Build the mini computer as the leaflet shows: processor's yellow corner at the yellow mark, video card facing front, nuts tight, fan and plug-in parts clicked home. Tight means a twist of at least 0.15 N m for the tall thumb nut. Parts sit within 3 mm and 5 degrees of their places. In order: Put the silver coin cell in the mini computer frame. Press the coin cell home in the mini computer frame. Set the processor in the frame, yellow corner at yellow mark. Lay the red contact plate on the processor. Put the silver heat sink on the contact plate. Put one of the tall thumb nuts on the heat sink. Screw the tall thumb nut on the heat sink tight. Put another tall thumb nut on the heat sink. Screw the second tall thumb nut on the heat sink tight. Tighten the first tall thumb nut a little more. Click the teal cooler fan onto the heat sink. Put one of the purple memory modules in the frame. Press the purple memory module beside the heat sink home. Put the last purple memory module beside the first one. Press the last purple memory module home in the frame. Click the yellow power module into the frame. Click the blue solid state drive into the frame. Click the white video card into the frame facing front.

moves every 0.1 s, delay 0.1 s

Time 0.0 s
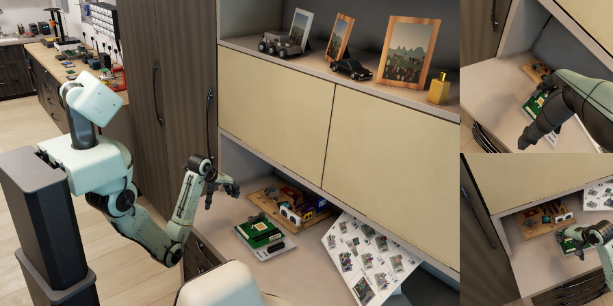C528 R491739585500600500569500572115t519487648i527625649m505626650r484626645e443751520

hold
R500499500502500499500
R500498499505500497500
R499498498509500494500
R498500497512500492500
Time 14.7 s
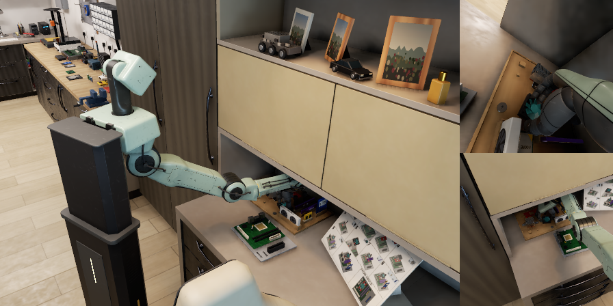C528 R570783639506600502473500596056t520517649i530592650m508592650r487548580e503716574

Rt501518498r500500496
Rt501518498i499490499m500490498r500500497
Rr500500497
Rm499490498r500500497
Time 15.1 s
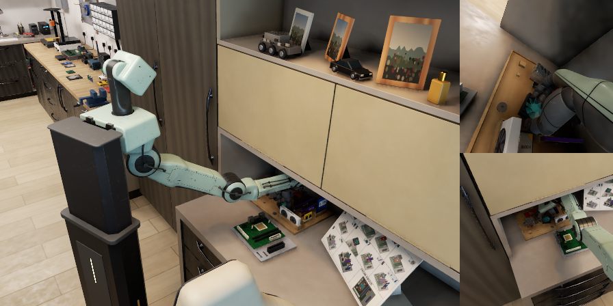C528 R570783639506600502473500596054t520519649i531592650m509592649r487548575e503716574

Rm499491498r500501497
R500498500
R500494500r500501497
R500492501501502500500
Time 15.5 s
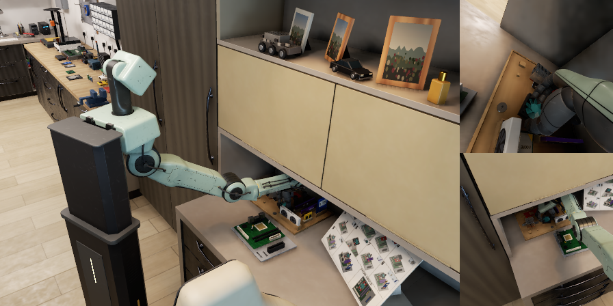C528 R570783639506600502473500596054t520519649i530592650m508592650r487549571e502716574

R501492503501506501500
R503493505502510503500t501519497r500501498
R504495507504512506500
R505498509503514506500
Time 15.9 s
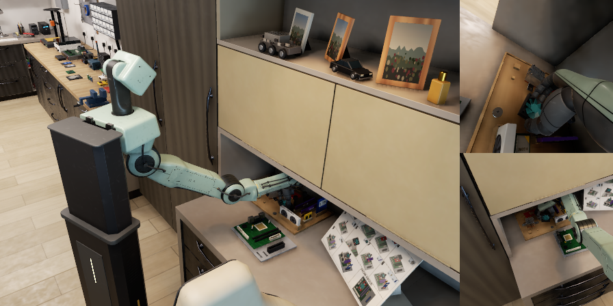C528 R571779640505600503481497598054t520519649i530592650m508592650r487550568e501718573

R505499512500515502500
R503501513498513498500
R501504512496509494500
R501506507495506494500
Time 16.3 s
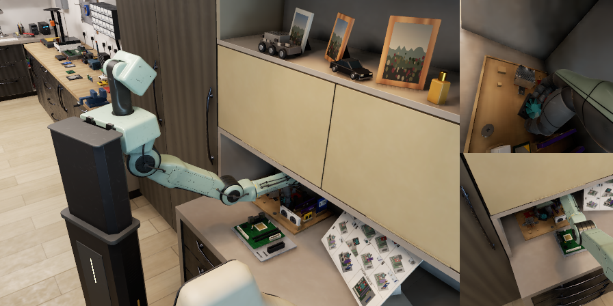C528 R573779645501600504502496600054t520519649i530592650m508592650r487551567e499720574

R500510503
R500509500
hold
R500500500500500499500
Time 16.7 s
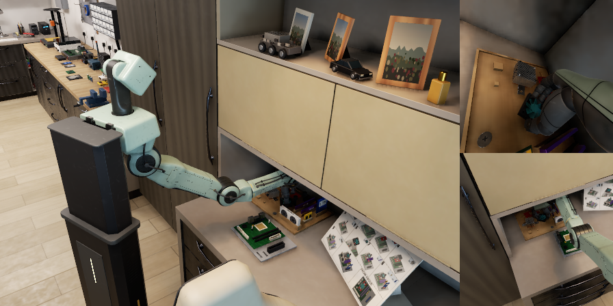C528 R573783646506600499507500600054t520519649i530592650m508592650r487551567e497722576

hold
hold
Rt501509499i500495499m500496499
Rt499500500i500499500m500499500
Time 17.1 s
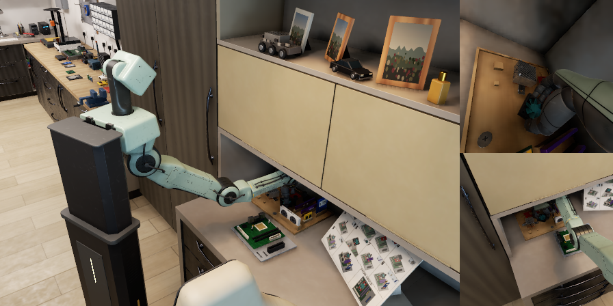C528 R573783646507600499507500600054t520519649i530592650m508592650r487551567e496722576

R500500500t500499500i500501500m500501500
hold
Rt501500500i500501500m500501500
Ri500502500m500501500
Rt500496500i500506500m500505500r500500501
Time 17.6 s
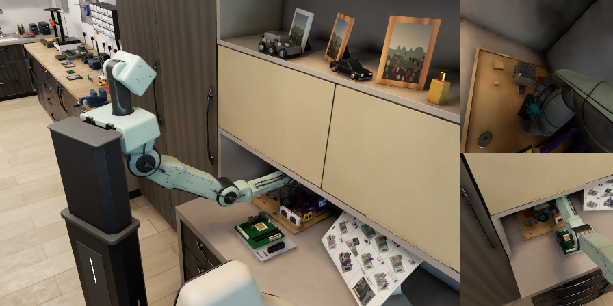C528 R573783646507600499507500600058t520516649i531593650m508593650r487551567e496722576

Ri500505500r500498506
Rt500498500i500503500r500499506
Rr500499507
R500495500r500499506
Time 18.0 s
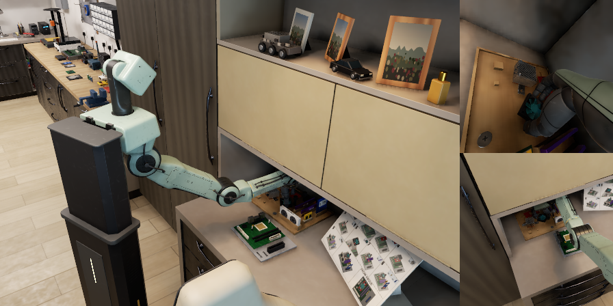C528 R573783646507600499507500600066t520513649i531598650m508598650r487549572e496722576

R500487500r500499505
R500486500r500500503
R500493500r500500502
hold
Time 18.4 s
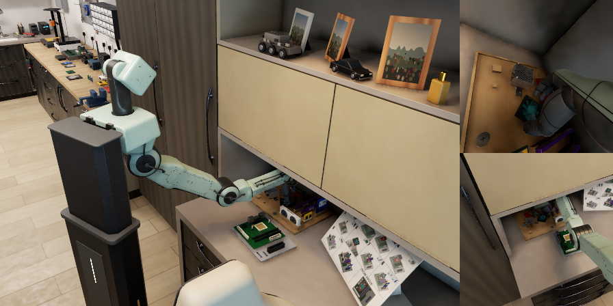C528 R573779647507600499507500600066t520514649i531598650m508598650r487548579e496722576

R500500500
hold
Ri500501500m500499500
Rt500494501i498508501m499488497
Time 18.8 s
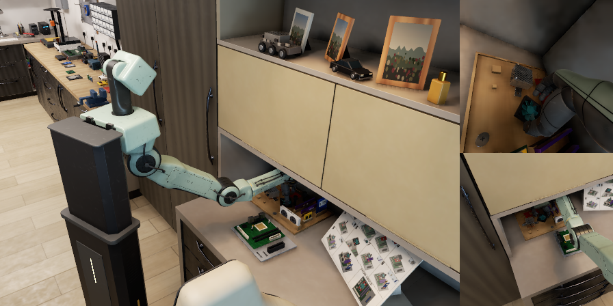C528 R573779647507600499507500600066t520514649i531598650m508598650r487548580e496722576

Rt500484501i494517501m498465476
Rt500478499i493521499m499459454
Rt500481497i493517497m501472449
Rt500489498i495510498
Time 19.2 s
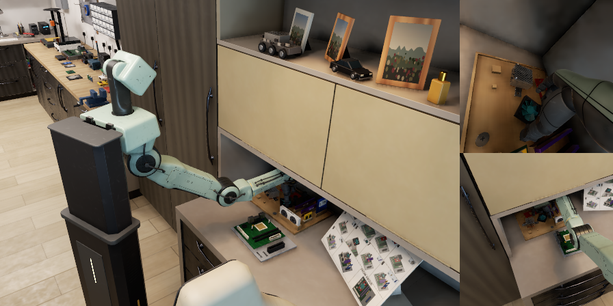C528 R573779647507600499507500600076t520492648i523621650m507555604r487548580e496722576

hold
Ri498501500m500499495
hold
R499497499501500500500t500508501i499497501
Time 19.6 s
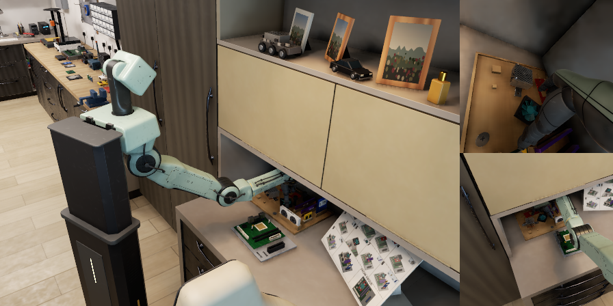C528 R573779647507600499507500600082t520487648i520625648m507553590r487548580e496722576

R498493498502499499500t500511501i500494501
R496491497503499498500t500511500i500490501
R495491497503499498500t500510500i500490501
R494491496503499498500t500510500i500490500
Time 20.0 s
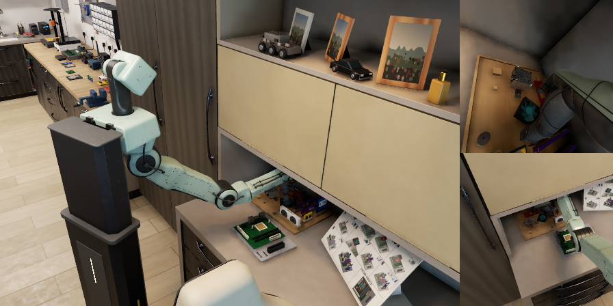C528 R572775646510599503506496600063t520501649i520614650m507552589r487548580e494726574

R493493495504498498500t500510500i500490500
R492494495504498498500t500509496i500490499
R490494495503498498500t500510489i500490493
R489495495502498498500t501510484i500490487
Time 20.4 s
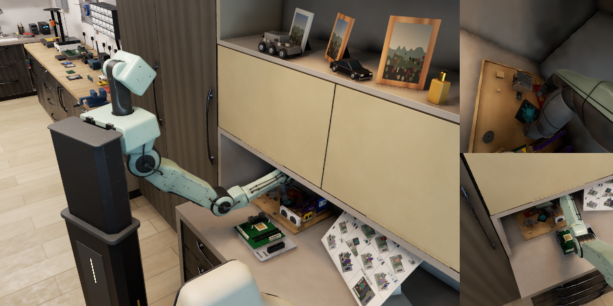C528 R569772644513599508503491600046t520512646i520602649m507552589r487548580e491731571

R489496494502498499500i502491484
R490497494502498499500t501506491i502491488
R490498493501498499500t501507495i502491494
R490499493501498500500t501510497i501490498
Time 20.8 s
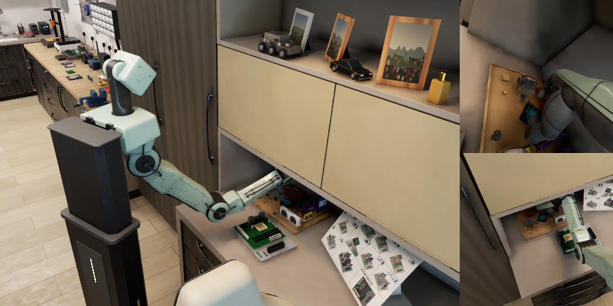C528 R564770641515598512500488599026t522524630i522587631m507552589r487548580e485737567

R490500493500498501500t500509499i501490500
R490501493500497501500i501495500
R491501493500497501500t500504500i500496500
R491502492499497501500t501500500
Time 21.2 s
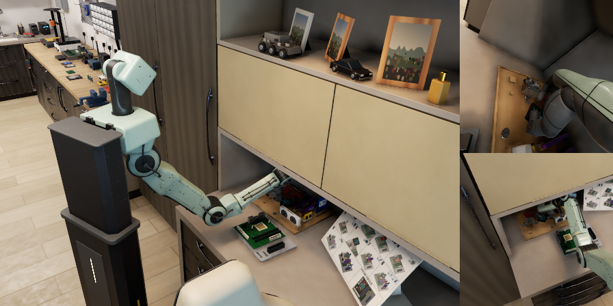C528 R560770638514598513496487599014t522533629i523579631m507552589r487548580e483739566

R492502492499497501500t501500500
R493503492498497502500t500502500
R494504492498497503500t500501499i501497499
R495505492498497503500t500504498i501494498m501500498r500500498
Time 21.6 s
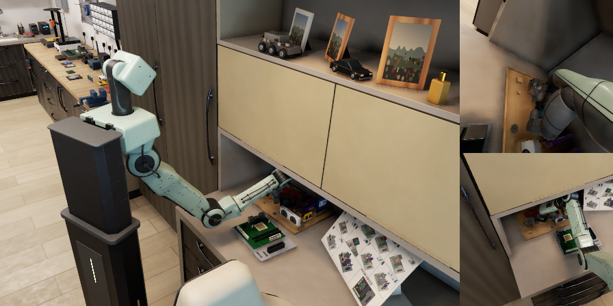C528 R556772635511599511492489599011t522534629i523577631m507552589r487548580e482741564

R497505493498497502500t500502500i500499500m500500501r500501500
R498505493498497503500r500500501
R500505493498497503500r500500501
R501505493498497503500i500501500
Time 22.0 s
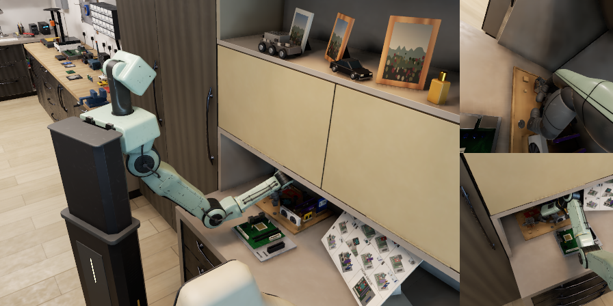C528 R555774631507599509488492599008t522537629i524575631m508552590r487548580e483740563

R501506493498497503500i500501500
R503507493498497503500
R504508493498497503500
R505508494499498502500
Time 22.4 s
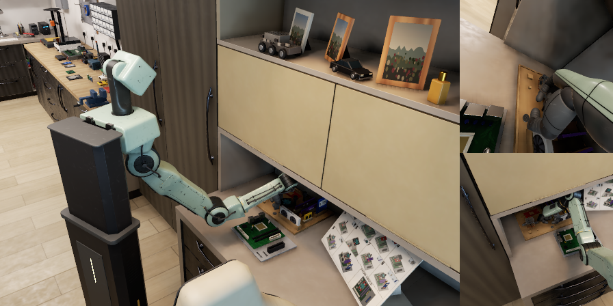C528 R556777628501600506483494598008t522537629i524576631m507552590r487548580e487737563

R505509495499498502500
R504510496
R503510498
R501509500
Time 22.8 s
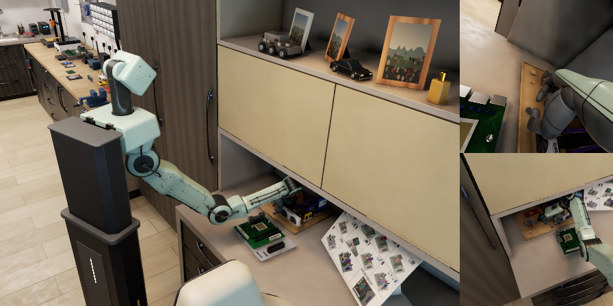C528 R558781626499600505482495598008t522537629i524576631m507552590r487548580e489735563

hold
hold
hold
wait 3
R500508500499500501500
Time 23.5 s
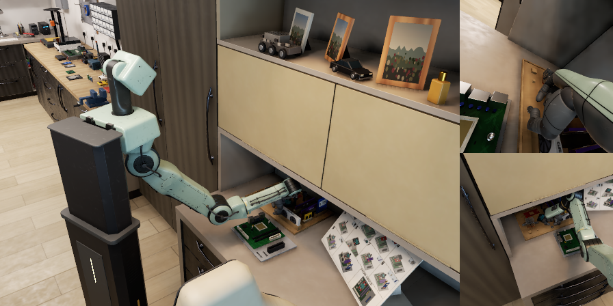C528 R558783626500600505482495598008t522537629i524576631m507552590r487548580e489735563

R500515500
R500515500
R499511500500499500500
hold
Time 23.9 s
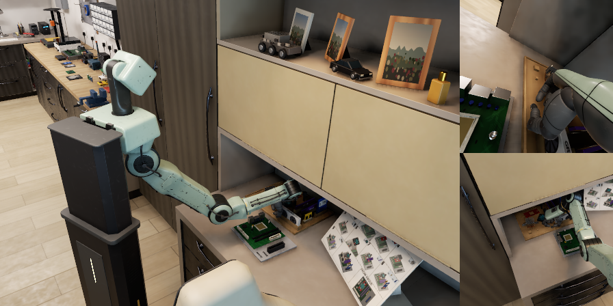C528 R558788626498600504482495598008t522537629i524576631m507552590r487548580e489735563

R500502500
hold
hold
Ri500499500
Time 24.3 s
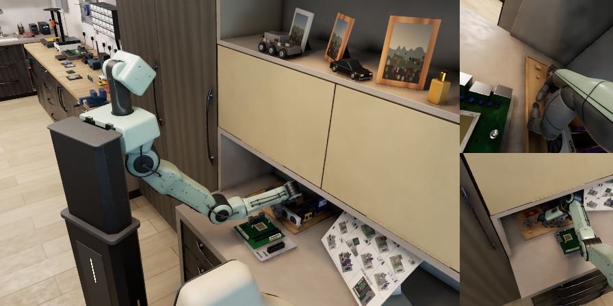C528 R558789626499600505481495598008t522537628i524576631m507552590r487548580e490735563

Rt500503500i500496500
Rt500504500i500495500
Ri501495500
Ri501495500
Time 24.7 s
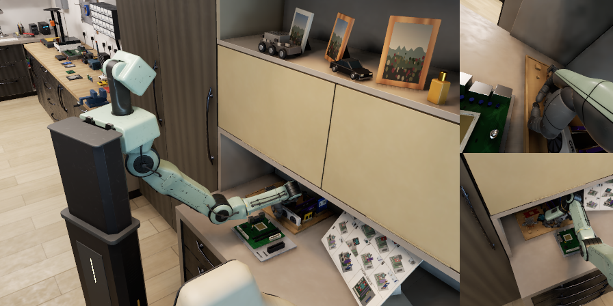C528 R558789626499600505481495598004t522539628i524573631m507552590r487548580e490735563

Rt500498500i500499500
Rt500500499i500498499m500500498r500500498
Rt500502498i500497498m501499496r500500496
Rt500504499i500496499
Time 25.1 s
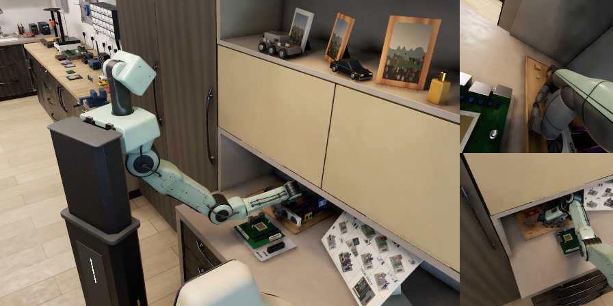C528 R558789626499600505481495598004t522538628i524572630m508552589r487548579e490735563

Rm500500496r500500496
Rm500500496r500500497
Rt501503499m500500496r500500497
Rm500500496r500501497
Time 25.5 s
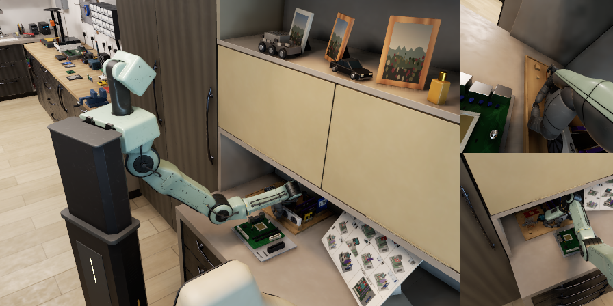C528 R558789626499600505481495598004t522539628i524571631m508551583r487549574e490735563

hold
R499499500m500501497r500501497
R499495500
R495488501501501497500
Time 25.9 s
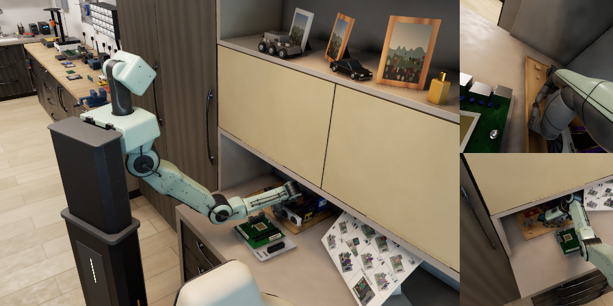C528 R558788626498600504481495598004t523538628i524571631m508552579r487550570e490735563

R488481502502501494500t500504498m500501499r500501499
R482479502503501492500
R478481496503501492500
R474484489503501493500
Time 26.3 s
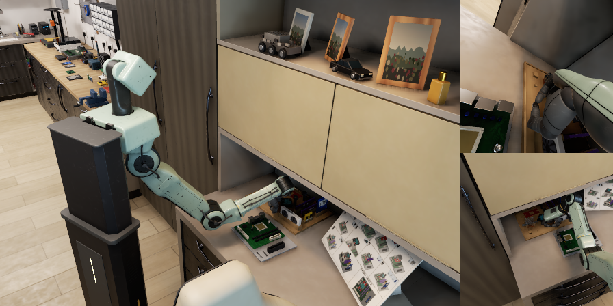C528 R552780627508599508482494598005t522539628i524571631m508553578r487551569e482741562

R472485486503501494500
R468486479503501496500
R463489470503502498500
R461495462501502502500
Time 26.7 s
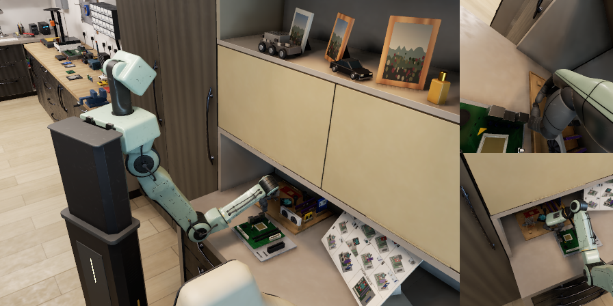C528 R539774619517598512483491598005t522539628i524571631m508553578r487551569e468751555

R462500460499502507500
R468507463497503510500
R473514467495503512500
R481517477494502511500
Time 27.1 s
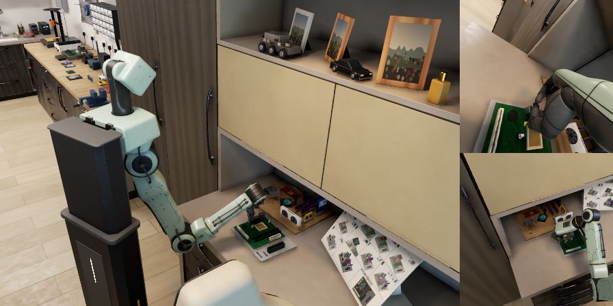C528 R524775603509599510488491599005t522539628i524571631m508553578r487551569e454758547

R491516489496501507500
R497511496498500504500
hold
hold
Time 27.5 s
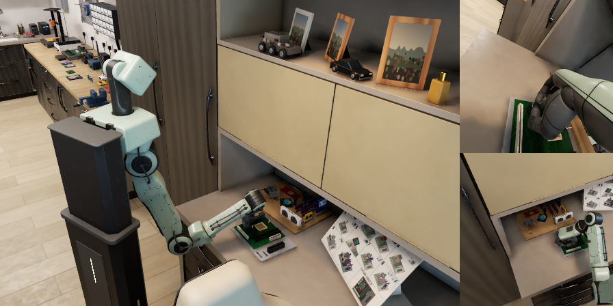C528 R519781598500600506490494599005t522539628i524571631m508553578r487551569e451759545

R500500500
hold
hold
R501505499499500500500
R501510499
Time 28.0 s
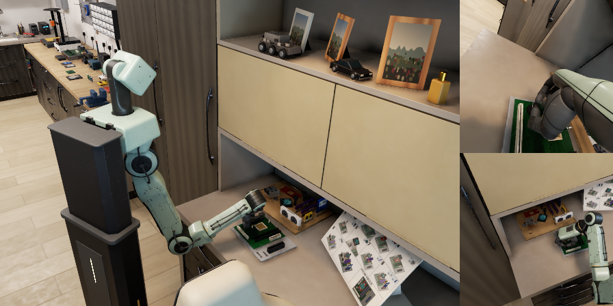C528 R520781598499600505490495599005t522539628i524571631m508553578r487551569e452759545

R500510499
R500507500
R500504500
hold
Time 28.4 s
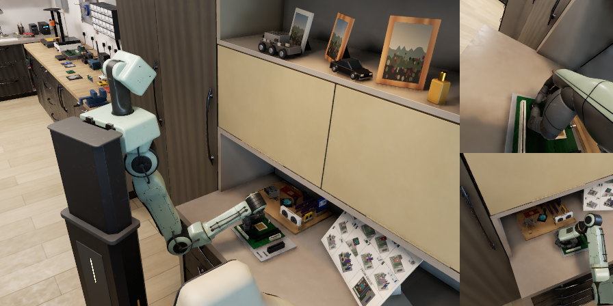C528 R520784598500600505490495599005t522539628i524571631m508553578r487551569e451759545

hold
R500502500500492501500
R499502500500485501500
R500503501499485500500
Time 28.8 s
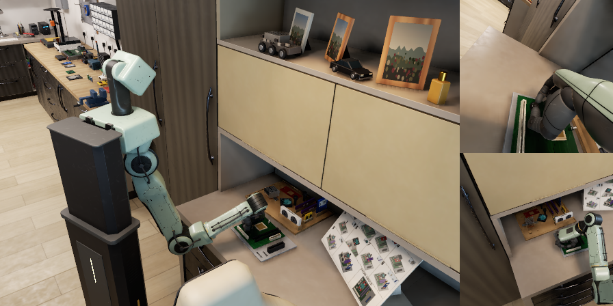C528 R520784598499600506482494598005t522539628i524571631m508553578r487551569e452758545

R500503501499488500500
R500502500500493501500t501503499i501497498
hold
R500502500
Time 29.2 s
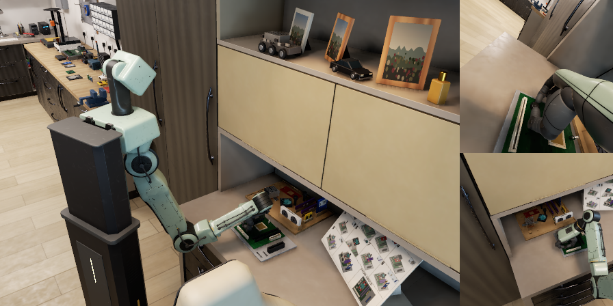C528 R519785598498600505468494595005t523538628i524571630m508553578r487551569e457757546

R500502500499500500500
hold
hold
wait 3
R500500500
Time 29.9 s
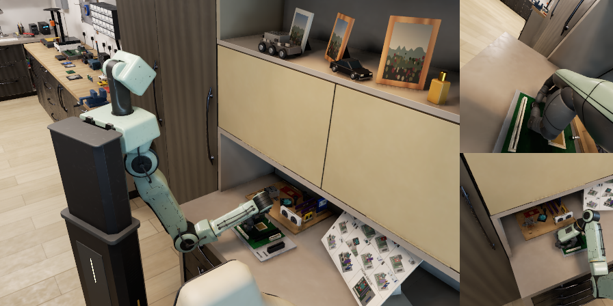C528 R519785598498600505468495594005t523538628i524571630m508553578r487551569e457757547

hold
hold
hold
Rt500502499i500498499
Rt500501500i500499500
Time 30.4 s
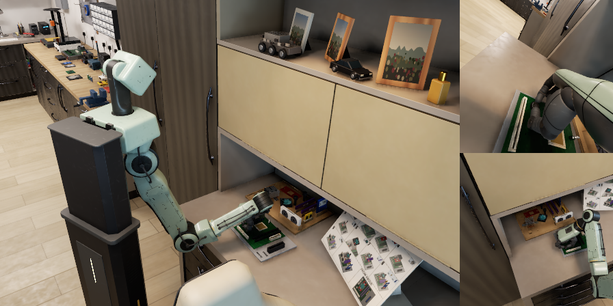C528 R519785598498600504468495595005t523538628i524571630m508553578r487551569e457757547

Rt500499500i500501500
hold
Rt500498500i500502500
Rt500498500i500502500
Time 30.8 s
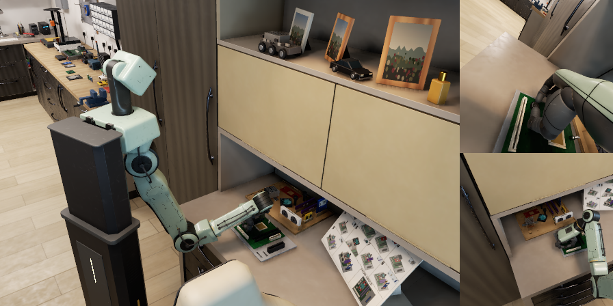C528 R519785598498600504468495595006t523538628i524572630m508553578r487551569e457757547

Rt500494500i499504500
Rt500494501i499506500m500499505r500499504
Rm500500503r500499506
Rt500500501m500499509r500498508
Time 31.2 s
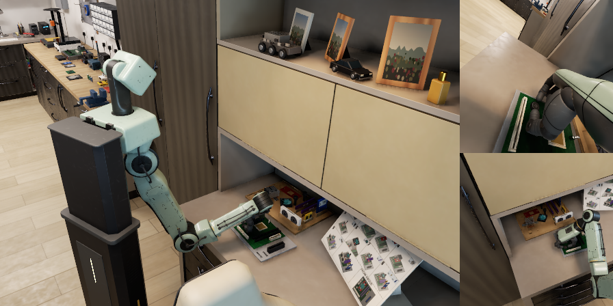C528 R519785598498600505468495595014t523532628i524578630m508552581r487550571e457757547

R500499500m500500507r500499506
R500497500i500501500m500500506r500499504
R500496500r500500502
Rm500500502
